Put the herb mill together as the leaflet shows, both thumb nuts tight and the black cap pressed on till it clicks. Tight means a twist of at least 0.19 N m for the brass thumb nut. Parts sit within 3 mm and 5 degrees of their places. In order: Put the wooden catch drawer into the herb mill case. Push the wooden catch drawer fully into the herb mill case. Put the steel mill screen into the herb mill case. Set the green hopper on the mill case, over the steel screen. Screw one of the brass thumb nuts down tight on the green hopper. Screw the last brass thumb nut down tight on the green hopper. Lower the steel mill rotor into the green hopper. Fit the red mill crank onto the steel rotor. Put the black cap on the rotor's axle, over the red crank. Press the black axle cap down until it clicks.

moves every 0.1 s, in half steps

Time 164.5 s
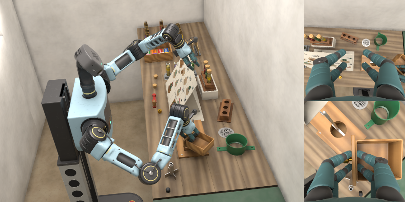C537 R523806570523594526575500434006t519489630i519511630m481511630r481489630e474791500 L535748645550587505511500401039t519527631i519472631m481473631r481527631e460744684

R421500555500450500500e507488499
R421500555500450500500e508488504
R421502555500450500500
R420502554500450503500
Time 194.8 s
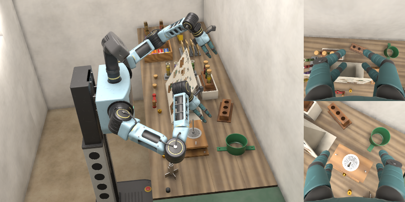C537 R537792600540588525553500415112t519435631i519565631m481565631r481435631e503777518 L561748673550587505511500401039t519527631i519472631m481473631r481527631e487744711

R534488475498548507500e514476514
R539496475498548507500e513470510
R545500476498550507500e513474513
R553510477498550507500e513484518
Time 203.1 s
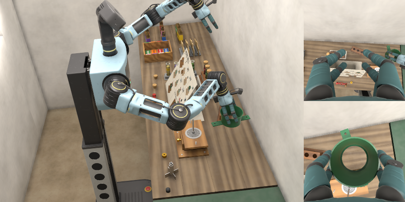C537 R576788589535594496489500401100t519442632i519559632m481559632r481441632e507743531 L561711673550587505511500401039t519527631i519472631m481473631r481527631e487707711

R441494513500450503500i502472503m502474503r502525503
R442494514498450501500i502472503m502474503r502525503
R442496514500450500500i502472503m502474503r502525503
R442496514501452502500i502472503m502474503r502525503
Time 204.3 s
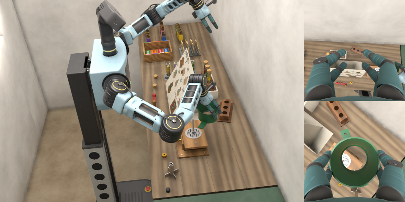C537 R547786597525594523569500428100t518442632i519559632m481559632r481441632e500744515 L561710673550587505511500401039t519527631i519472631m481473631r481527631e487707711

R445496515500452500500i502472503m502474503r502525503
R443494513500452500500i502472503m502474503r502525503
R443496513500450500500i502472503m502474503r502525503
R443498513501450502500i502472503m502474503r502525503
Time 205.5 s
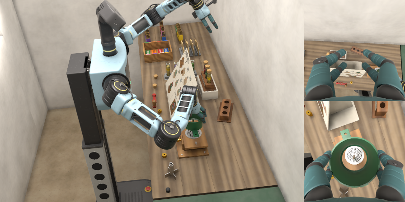C537 R529803602509594533597500474100t518442632i519559632m481559632r481441632e495750513 L561710673550587505511500401039t519527631i519472631m481473631r481527631e487707711

R497550500i502472503m502474503r502525503
R497528500i502472503m502474503r502525503
Ri502472503m502474503r502525503
Ri502472503m502474503r502525503
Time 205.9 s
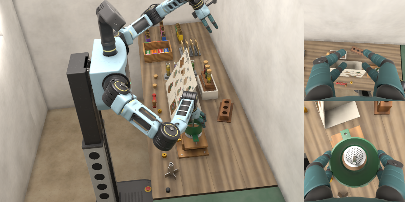C537 R530810602509594533596500474100t518442632i519559632m481559632r481441632e494752513 L561710673550587505511500401039t519527631i519472631m481473631r481527631e487707711

Ri502472503m502474503r502525503
Ri502472503m502474503r502525503
Ri502472503m502474503r502525503
R497502500504500499500i501472503m501474503r501525503
R497506500506502498500i501472503m501474503r501525503
R497510500506502498500i501472503m501474503r501525503
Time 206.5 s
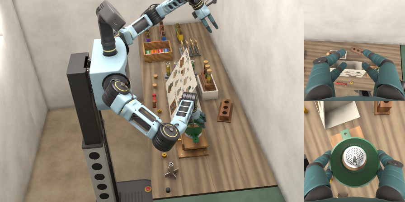C537 R529810602510593535596500473100t518442632i519559632m481559632r481441632e494752513 L561710673550587505511500401039t519527631i519472631m481473631r481527631e487707711

R498512501i501472503m501474503r501525503
R498512501502500499500i501472503m501474503r501525503
R498514501i501472503m501474503r501525503
R497514500i501472503m501474503r501524503
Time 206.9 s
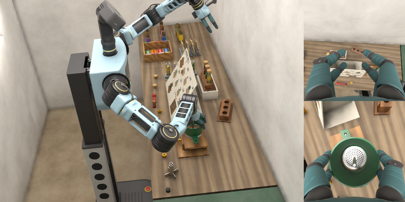C537 R530812602510593536596500473100t518442632i519559632m481559632r481441632e493753513 L561710673550587505511500401039t519527631i519472631m481473631r481527631e487707711

R497514500i501472503m501474503r501524503
R496514498i501472503m501474503r501524503
R499514498t500518502i501472503m501474503r501524503
R499514498i501472503m501474503r501524503
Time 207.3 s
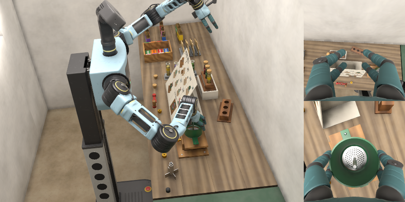C537 R529815602510593536596500473100t519442632i519559632m481559632r481441632e493754513 L561710673550587505511500401039t519527631i519472631m481473631r481527631e487707711

R499514498i501472503m501474503r501524503
R497514500i501472503m501474503r501524503
R497512500i501472503m501474503r501524503
R497508500t499518503i501472503m501474504r501524503
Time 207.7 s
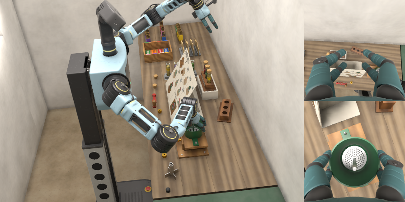C537 R529817602510593536596500473100t519443631i519559632m481559632r481441632e492755513 L561710673550587505511500401039t519527631i519472631m481473631r481527631e487707711

Ri501472503m501474504r501524503
Ri501472503m501474503r501524503
Ri501472503m501474503r501524503
Ri501472503m501473503r501524503
Ri501472503m501474503r501524503
R499504498t499510502i501485503m501486503r501513503
Rt500501500i500499500m500499500r500501500
R499498498t500498500i500502500m500502500r500498500
R499484498t500496500i500504500m500503500r500497500
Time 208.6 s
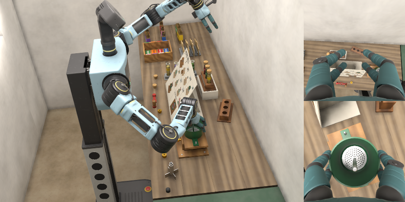C537 R529817602510593536596500473104t519441631i519561631m481561631r481439631e492755513 L561710673550587505511500401039t519527631i519472631m481473631r481527631e487707711

R497464500t500496501m500503501r500497501
R498448501
R498436501t500498500i500501500
R498426501t500498500i500501500m500501500r500499500
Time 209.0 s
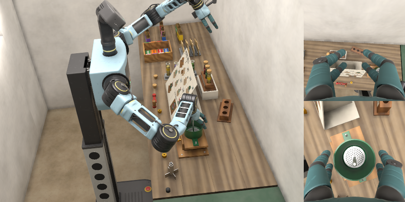C537 R529810602510593536596500473111t519436632i519564631m481565632r481436632e493753512 L561710673550587505511500401039t519527631i519472631m481473631r481527631e487707711

R500424500t500498499i500502500r500498499
R497436500m500501499
R497454500
R497476500
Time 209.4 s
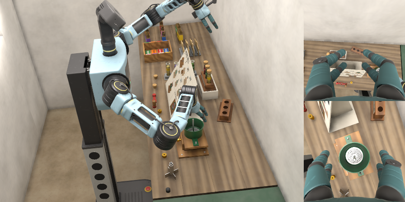C537 R529799602510593536596500473112t519435631i519566631m481565631r481434631e495749511 L561710673550587505511500401039t519527631i519472631m481473631r481527631e487707711

hold
hold
hold
hold
R480502485496496501500t500511500i500489500m500489500r500511500
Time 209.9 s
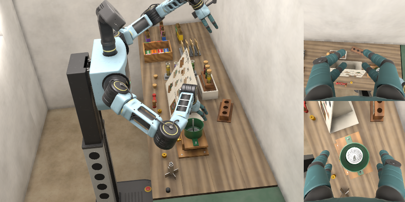C537 R529797602510593536596500473112t519434631i519566631m481566631r481434631e495748511 L561710673550587505511500401039t519527631i519472631m481473631r481527631e487707711

R457502470488490502500t500512500i500488500m500488500r500512500
R428506451481482503500t500511500i500489500m500488500r500511500
R406512437476476502500t500511499i500490499m500489499r500511499
R394528429471474503500t500511500i500490500m500489500r500511500
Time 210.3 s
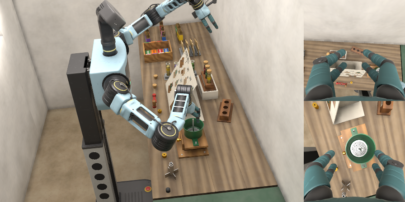C537 R522798597508595530598499479091t519447631i519554632m481553631r481446631e492747507 L561710673550587505511500401039t519527631i519472631m481473631r481527631e487707711

R393542428470474504500t500511500i500490500m500488500r500511500
R397562429470476504500t500512500i500489500m500488500r500512500
R404578434473476505500t500512500i500489500m500488500r500511500
R410590439475478505500t500512500i500489500m500488500r500512500
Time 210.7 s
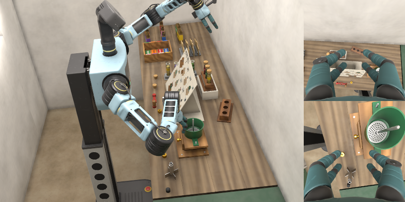C537 R506805585503599515600498493064t519462631i519542632m481540631r481459631e487747501 L561710673550587505511500401039t519527631i519472631m481473631r481527631e487707711

R417596444477480504500t500505500i500489500m500489500r500512500
R430598454481484503500t500505500i500490500m500495500r500505500
R444596464486486502500i500494500m500496500r500505500
R464582478i500497499m500497499r500503499
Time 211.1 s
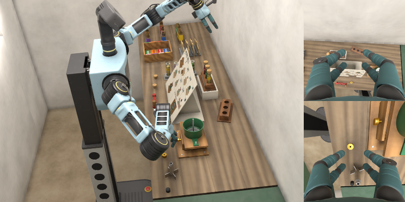C537 R492822575501600502600499505042t519471631i519529632m481529631r481470631e482751500 L561710673550587505511500401039t519527631i519472631m481473631r481527631e487707711

R480564488496496501500t500507499i500491498m500489498r500511498
R491540495t500501500i500498500m500499500r500502500
hold
hold
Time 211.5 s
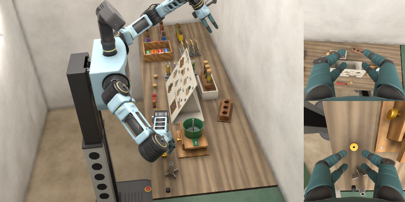C537 R490831573500600500600500507035t519474631i519526631m481525631r481475631e481754501 L561710673550587505511500401039t519527631i519472631m481473631r481527631e487707711

hold
Ri500501500
Rr500499500
R498510501
R498526501
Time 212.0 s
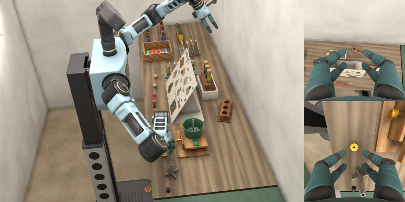C537 R490831574500600500600500507037t519473631i519527631m481527631r481473631e481754501 L561710673550587505511500401039t519527631i519472631m481473631r481527631e487707711

R497542503498498501500
R498554501
R498554501
R497550500
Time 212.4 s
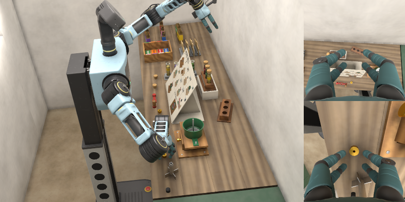C537 R490839574499600500600501508037t519473631i519527631m481527631r481473631e481757503 L561710673550587505511500401039t519527631i519472631m481473631r481527631e487707711

R497538500
hold
hold
hold
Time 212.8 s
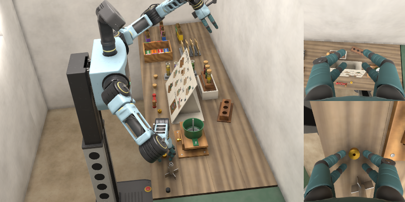C537 R490843574499600500600501508037t519473631i519527631m481527631r481473631e481759504 L561710673550587505511500401039t519527631i519472631m481473631r481527631e487707711

hold
Rt500506500i500493500m500494500r500506500
Rt500512500i500488500m500488500r500512500
Rt500507500i500494500m500494500r500506500
Rt500505498i500493498m500493498r500507498
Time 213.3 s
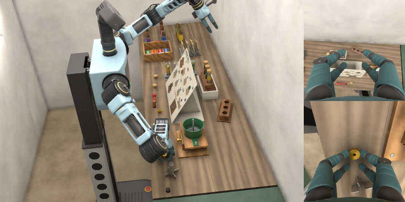C537 R490843574499600500600501508022t519482631i519519632m481519631r481481631e481759504 L561710673550587505511500401039t519527631i519472631m481473631r481527631e487707711

Rt500507497i500488495m500490496r500511496
Rt500510496i500483493m500485494r500515494
hold
R497502500500502500500t500510496r500508497
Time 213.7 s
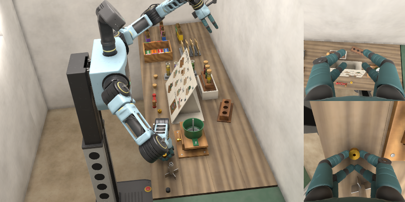C537 R490843574499600500600501508018t519483630i519517630m481507626r481493626e481759504 L561710673550587505511500401039t519527631i519472631m481473631r481527631e487707711

Rt500510497m500496499r500504499
R497498500
R500482500
R504462499500498497500
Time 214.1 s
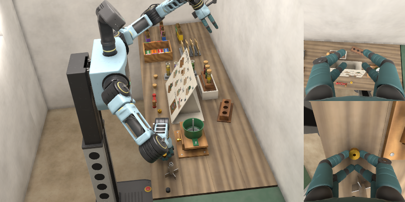C537 R490841574499600500600501507018t519483630i519517630m481507627r481494627e481758504 L561710673550587505511500401039t519527631i519472631m481473631r481527631e487707711

R521442501502492499500
R541428500500484500500
R568426501500476500500
R589428501500470500500
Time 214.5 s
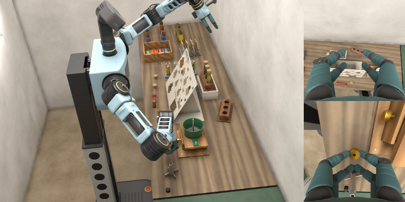C537 R497830574500600500599500516018t519483630i519517630m481507627r481494627e483753502 L561710673550587505511500401039t519527631i519472631m481473631r481527631e487707711

R603432502499466498500
R609432503499464498500
R611432502499464498500
R611432502500464500500
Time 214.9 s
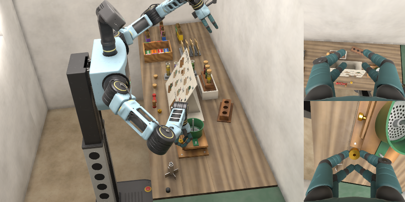C537 R515819574500600500593500536018t519483630i519517630m481507627r481494627e489747504 L561710673550587505511500401039t519527631i519472631m481473631r481527631e487707711

R611432502500464500500
R608440501502464499500
R587476501502470499500
R562514500500478497500
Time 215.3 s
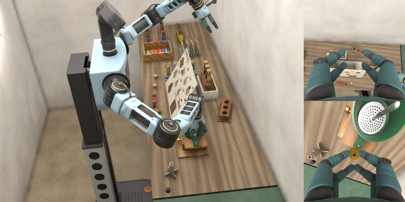C537 R531811574500600500586500551018t519483630i519517630m481507627r481494627e495743508 L561710673550587505511500401039t519527631i519472631m481473631r481527631e487707711

R534540500
R516544500
R504532499
hold
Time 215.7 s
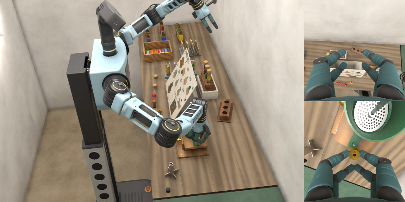C537 R535817574501600500583500556018t519483630i519517630m481507627r481494627e496745511 L561710673550587505511500401039t519527631i519472631m481473631r481527631e487707711

R497508500500500500500
hold
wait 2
R496500501
R494502505
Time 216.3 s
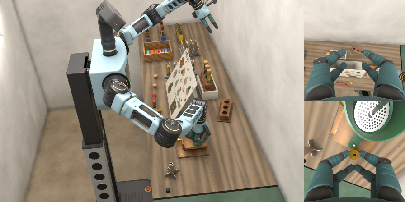C537 R535818575500600500583500556018t519483630i519517630m481507627r481494627e496745511 L561710673550587505511500401039t519527631i519472631m481473631r481527631e487707711

R492502509
R489504512
R489504512499500498500
R491506510
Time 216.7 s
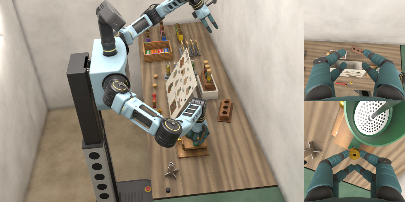C537 R534818576500600500583500556018t519483630i519517630m481507627r481494627e497746512 L561710673550587505511500401039t519527631i519472631m481473631r481527631e487707711

R492508506
R495512504
R497514503
R498516501
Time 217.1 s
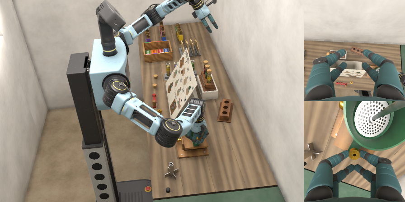C537 R533819577501600499583500556018t519483630i519517630m481507627r481494627e497746513 L561710673550587505511500401039t519527631i519472631m481473631r481527631e487707711

R497516500
R497516500
R497516500
R497514500500504500500
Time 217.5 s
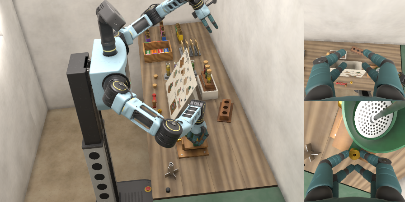C537 R533822577501600499583500556018t519483630i519517630m481507627r481494627e497747513 L561710673550587505511500401039t519527631i519472631m481473631r481527631e487707711

R496510498500516500500
R497500500500500500500
hold
hold
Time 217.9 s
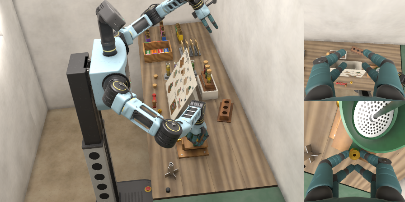C537 R533822577501600499585500553018t519483630i519518630m481507627r481494627e497748513 L561710673550587505511500401039t519527631i519472631m481473631r481527631e487707711

hold
hold
hold
R496500501500514500500
R494500499500528500500
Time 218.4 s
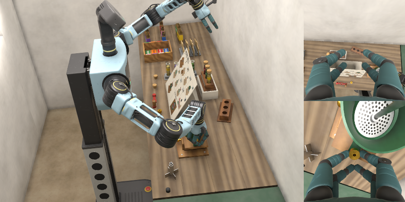C537 R533822577501600499584500554018t519483630i519518630m481507627r481494627e497747513 L561710673550587505511500401039t519527631i519472631m481473631r481527631e487707711

R492500499500540500500
R492500499500542500500
R493500501500532500500
hold
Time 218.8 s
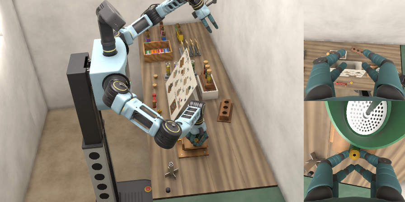C537 R533822577500600499594500535018t519483630i519518630m481507627r481494627e496748513 L561710673550587505511500401039t519527631i519472631m481473631r481527631e487707711

hold
hold
hold
Rt500508497i500488496m500497499r500503499
R497502503502502499500t500503499i500496499m500499500r500501500
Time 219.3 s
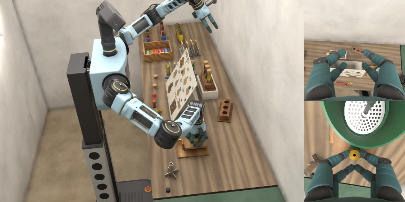C537 R532822577500600499595500532018t519483630i519518630m481507627r481494627e496748513 L561710673550587505511500401039t519527631i519472631m481473631r481527631e487707711

R494502502502514499500t500499500i500501500m500501500r500499500
R490504500502528499500t500498500i500502500m500502500r500498500
R480506498503538500500t500498500
R471506493503542500500
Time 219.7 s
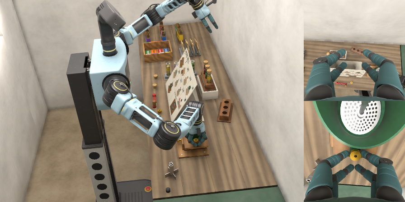C537 R531823577501600500599499517025t519481630i519522631m481508627r481492627e495749512 L561710673550587505511500401039t519527631i519472631m481473631r481527631e487707711

R474506478501530502500t500501500r500499500
R485506463t500501500i500497499
R513504466i500493498
R537504482500502500500i500490498
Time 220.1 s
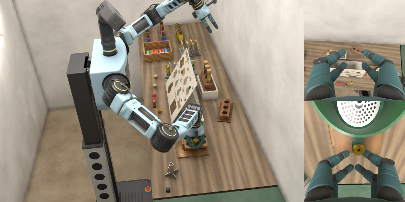C537 R529823573500600500600500507028t519481630i519526631m481509627r481491627e493749508 L561711673550587505511500401039t519527631i519472631m481473631r481527631e487707711

R537500511i500491498
R524500535t500499500i500497500m500506502r500494502
R507500549i500500501m500508503r500492503
R496500555
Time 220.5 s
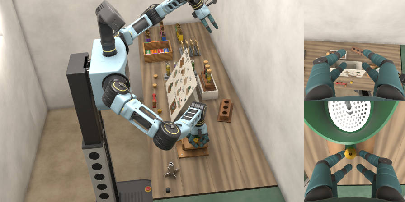C537 R533823577500600500600500507028t518474632i519519631m481514629r481486629e495749512 L561710672550587506511500401039t519527631i519472631m481473631r481527631e487707711

R476500543t501507499
R457502520t501508499
R457502489t500503499m500502500r500498500
R472502463t500499500i500501500m500503501r500497501
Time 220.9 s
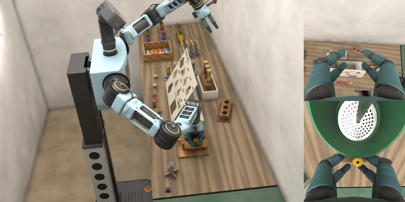C537 R529823580501600500600499507022t519482630i519520631m481517630r481483630e495751514 L561711673550587505511500401039t519527631i519472631m481473631r481527631e487707711

R485502447m500503501
R494502443
R523504455i500491498
R550502479i500487498
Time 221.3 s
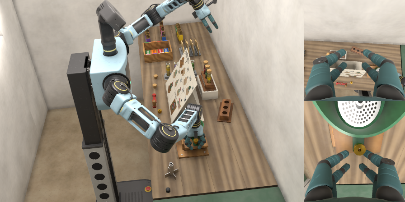C537 R529823573501600501600499507031t519480631i519527632m481519631r481481631e492749508 L561711673550587505511500401039t519527631i519472631m481473631r481527631e487707711

R551500512i500488498
R533500537i500497499r500499500
R511502551i500501500m500501500
R498500557
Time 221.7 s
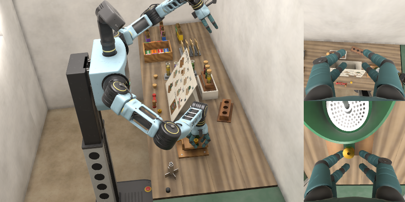C537 R534823577500600500600500507031t518471632i519519631m481520631r481480631e496749513 L561710672550587506511500401039t519527631i519472631m481473631r481527631e487707711

R469500544t501510499
R441500520t501512498
R442502486
R461502462t500501500
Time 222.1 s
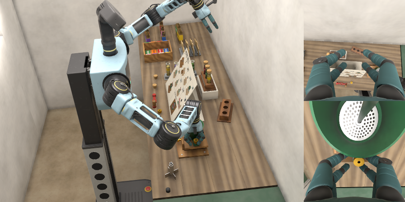C537 R529823580501600500600499507021t519482631i519520631m481520631r481480631e495750513 L561711673550587505511500401039t519527631i519472631m481473631r481527631e487707711

R486502449t500498500
R501504442
R532504450t500498500i500489498
R555502475i500484497
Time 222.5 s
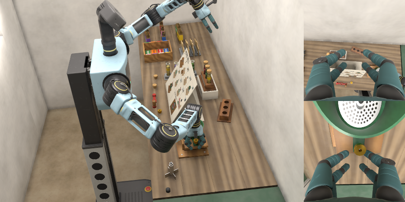C537 R530823572501600501600499507028t519480631i519525632m481520631r481480631e492749508 L561710673550587505511500401039t519527631i519472631m481473631r481527631e487707711

R553500511i500486497
R532500538i500496499
R511502554i500501501
R498500557i500503501
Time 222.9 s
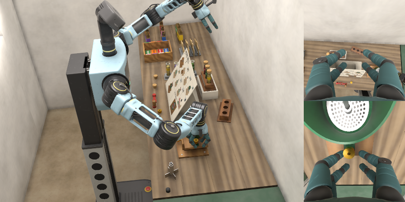C537 R534823577500600500600500507030t518471632i519518631m481520631r481480631e496749513 L561710672550587505511500401039t519527631i519472631m481473631r481527631e487707711

R470500543t501510499
R441500520t500511498
R439502504
Rt499500500
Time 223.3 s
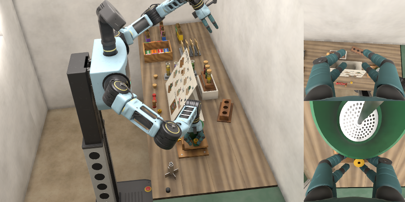C537 R527823581501600500600499507021t519482630i519520631m481521631r481480631e496750514 L561711673550587505511500401039t519527631i519472631m481473631r481527631e487707711

Rt500498500
hold
Rt500499500m500496499
hold
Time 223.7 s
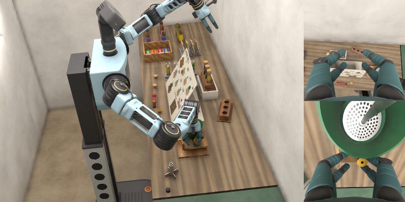C537 R527823581501600500600499506024t518480631i519521631m481523631r481480631e495751513 L561711673550587505511500401039t519527631i519472631m481473631r481527631e487707711

R498500491m500495499
R500502474
R501502457m500494499
R502502443
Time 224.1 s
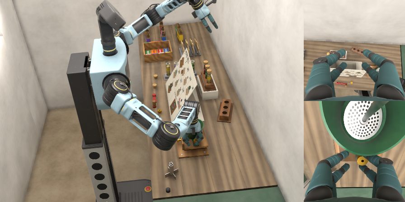C537 R526823580501600501600499508026t518480631i519523632m481519631r481480631e494750511 L561711674550587505511500401039t519527631i519472631m481473631r481527631e486707711

R521502438i500497499m500499500
R550504451i500490498m500502500
R557502487i500484497
R545500525i500492498
